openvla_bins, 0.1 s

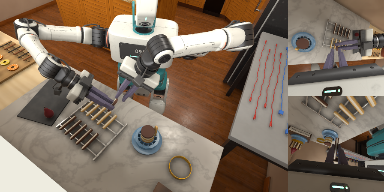R -135 38 703, 72 52 46, 10 -73 67, 14. L -85 1 643, -50 49 71, -84 -46 -27, 17. Base. Camera 1618, 5 -63 -77

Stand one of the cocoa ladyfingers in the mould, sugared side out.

128 128 128 130 128 129 20 124 131 133 128 128 128 33 128 128 128
